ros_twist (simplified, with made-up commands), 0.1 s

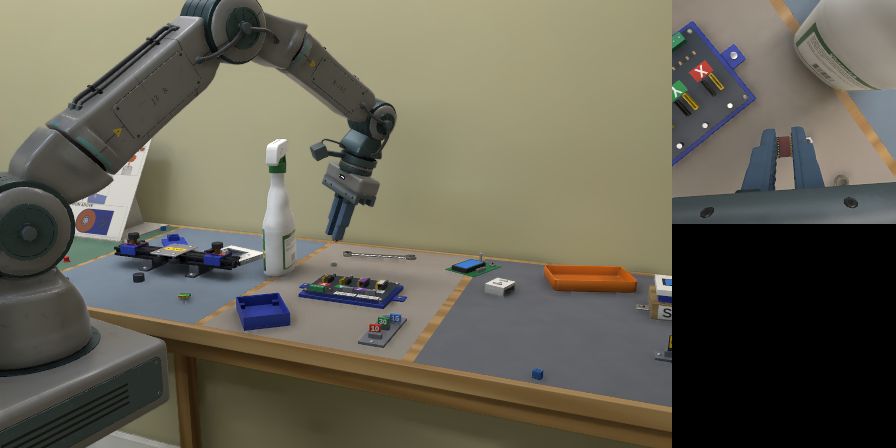R 630 -87 85, -14 28 -95, 39 90 20, 12. Base. Camera -357 -737 382, 81 53 -23, 55 -84 -1

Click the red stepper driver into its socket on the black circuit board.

twist: {linear: {x: -0.098, y: -0.046, z: -0.015}, angular: {x: -0.29, y: -0.26, z: 0.63}}
gripper: {position: 0.000}
cmd_vel: {linear: {x: 0.000, y: 0.000}, angular: {z: 0.00}}
